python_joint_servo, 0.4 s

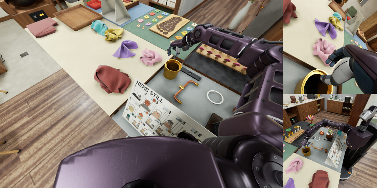R joints 91 53 -100 79 99 -44 -11, 599 -238 212, 1 0 -100, 82 57 1, 28, tips 13 19 105, 20 59 105, 5 60 106, -8 34 55, -18 33 50. Torso joints 678. Base. Camera 116 -7 621, 47 -3 -88, -7 -100 0
arm.servo_j([1.592, 0.919, -1.747, 1.385, 1.726, -0.772, -0.198])
arm.gripper.move(0.028)
arm.move_thumb(0.013, 0.019, 0.105)
arm.move_index(0.020, 0.059, 0.105)
arm.move_middle(0.005, 0.060, 0.106)
arm.move_ring(-0.008, 0.034, 0.055)
arm.move_little(-0.018, 0.033, 0.050)
torso.move(0.678)
base.move(0.000, 0.000, 0.000)

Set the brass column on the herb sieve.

arm.servo_j([1.408, 0.701, -1.659, 0.926, 1.841, -0.725, -0.436])
arm.move_middle(0.005, 0.059, 0.106)
